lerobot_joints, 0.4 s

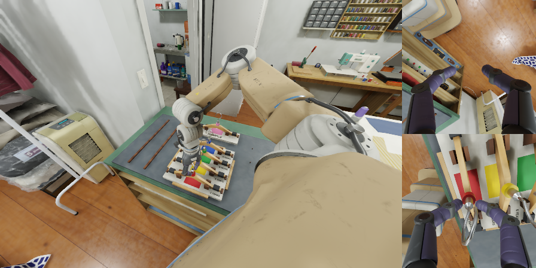R joints 103 40 -125 120 -61 -5 -107, 316 -282 119, 0 0 -100, 7 -100 0, 20, tips 0 -18 146, 0 18 146. L joints 111 33 -110 109 -77 14 51, 375 249 228, -1 0 -100, 39 92 0, 41, tips 0 29 146, 0 -29 146. Torso joints 633. Base. Head -48 43. Camera 72 -62 648, 49 -55 -68, -75 -67 0
{"right_j1.pos": 102.6, "right_j2.pos": 39.7, "right_j3.pos": -125.4, "right_j4.pos": 120.3, "right_j5.pos": -61.4, "right_j6.pos": -5.1, "right_j7.pos": -107.4, "right_grip.pos": 16, "right_thumb_x.pos": 0.0, "right_thumb_y.pos": -18.3, "right_thumb_z.pos": 145.6, "right_index_x.pos": 0.0, "right_index_y.pos": 18.1, "right_index_z.pos": 146.4, "left_j1.pos": 111.3, "left_j2.pos": 33.5, "left_j3.pos": -110.0, "left_j4.pos": 108.9, "left_j5.pos": -76.9, "left_j6.pos": 14.0, "left_j7.pos": 50.7, "left_grip.pos": 33, "left_thumb_x.pos": 0.0, "left_thumb_y.pos": 29.0, "left_thumb_z.pos": 145.8, "left_index_x.pos": 0.0, "left_index_y.pos": -28.8, "left_index_z.pos": 146.3, "t1.pos": 633.3, "forward.pos": 0.0, "left.pos": 0.0, "turn_left.pos": 0.0, "pan.pos": -48.2, "tilt.pos": 42.9}

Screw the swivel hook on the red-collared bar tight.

{"right_j1.pos": 102.6, "right_j2.pos": 39.3, "right_j3.pos": -125.4, "right_j4.pos": 120.2, "right_j5.pos": -61.5, "right_j6.pos": -5.2, "right_j7.pos": -109.6, "right_grip.pos": 14, "right_thumb_x.pos": 0.0, "right_thumb_y.pos": -16.5, "right_thumb_z.pos": 145.6, "right_index_x.pos": 0.0, "right_index_y.pos": 16.3, "right_index_z.pos": 146.4, "left_j1.pos": 111.3, "left_j2.pos": 33.5, "left_j3.pos": -110.0, "left_j4.pos": 108.9, "left_j5.pos": -76.9, "left_j6.pos": 14.0, "left_j7.pos": 50.7, "left_grip.pos": 33, "left_thumb_x.pos": 0.0, "left_thumb_y.pos": 29.1, "left_thumb_z.pos": 145.7, "left_index_x.pos": 0.0, "left_index_y.pos": -29.4, "left_index_z.pos": 146.2, "t1.pos": 633.3, "forward.pos": 0.0, "left.pos": 0.0, "turn_left.pos": 0.0, "pan.pos": -48.2, "tilt.pos": 42.9}
